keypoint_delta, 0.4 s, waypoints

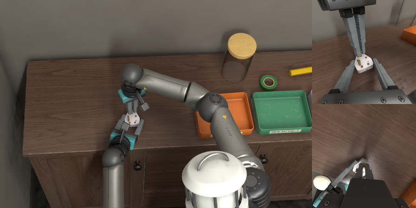R -20 1587 856, 0 100 0, 90 0 44, 7. L -18 1615 830, 24 47 85, 96 0 -27, 55. Camera 1631, 4 87 49, 100 -4 0

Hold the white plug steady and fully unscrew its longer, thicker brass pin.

R500498500507501501493501499 L500500499491500502511499497
